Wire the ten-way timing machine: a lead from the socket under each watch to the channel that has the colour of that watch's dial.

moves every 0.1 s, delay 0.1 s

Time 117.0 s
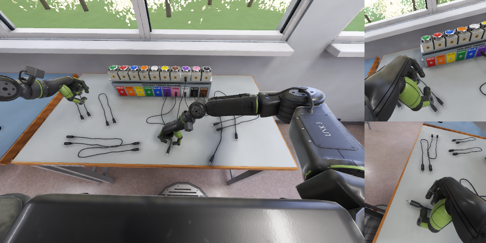C555 R487633310492590458403502523013t517527606i517567608m507543574r490541566l479539559e584566309 L402592346541590514515509402013t517473607i518433607m506457574r490460566l479461560e368548241 E501556

hold
R501500498
R500501497e497496502
R500502495e497496502
R499501495e498499501
R499501495e497501501
R499502495501501500500e498500501
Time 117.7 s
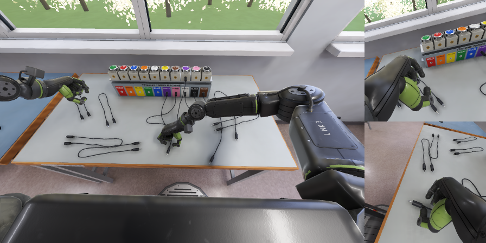C555 R487634309492590458403502523013t517527606i517567608m507543574r490541566l479539559e584565309 L402592346541590514515509402013t517473607i518433607m506457574r490460566l479461560e368548241 E501556

R500502495
R500502495
R500502495
R499502494
R499502494
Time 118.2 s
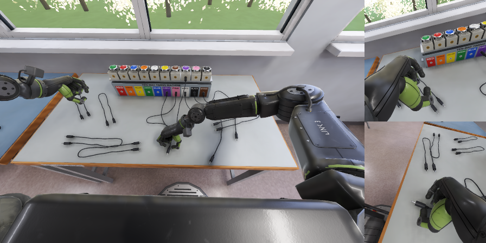C555 R486635307491591459403502524013t517527606i517567608m507543574r490541566l479539559e583564310 L402592346541590514515509402013t517473607i518433607m506457574r490460566l479461560e368548241 E501556

R500502495
R500502496500501500500
R500503497
R500504498
R501505499
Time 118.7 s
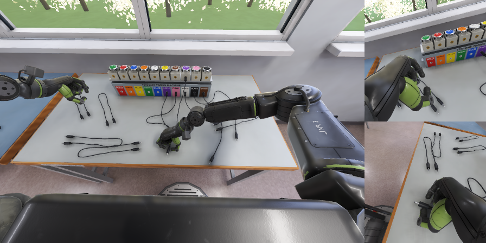C555 R485637305491591459403502525013t517527606i517567608m507543574r490541566l479539559e583565310 L402592346541590514515509402013t517473607i518433607m506457574r490460566l479461560e368548241 E501556

R501505499
R501504499
R501504499
R501504499
R501504499
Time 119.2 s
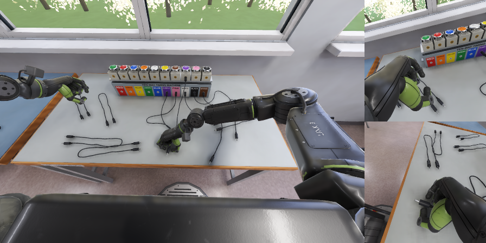C555 R485640305491591459403502525013t517527606i517567608m507543574r490541566l479539559e582567310 L402592346541590514515509402013t517473607i518433607m506457574r490460566l479461560e368548241 E501556

R501504499
R501499499i500500501
hold
hold
hold
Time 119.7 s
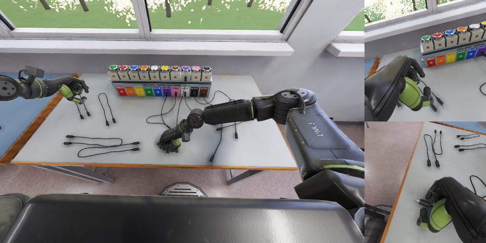C555 R485640305491591459403502525013t517527606i517567608m507543574r490541566l479539559e582567309 L402592347541590514515509402013t517473607i518433607m506457574r490460566l479461560e368548241 E501556

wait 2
R502500499t500505500i500495500
R502501499
R501501499
Ri500495500
hold
Rt500502500i500496500
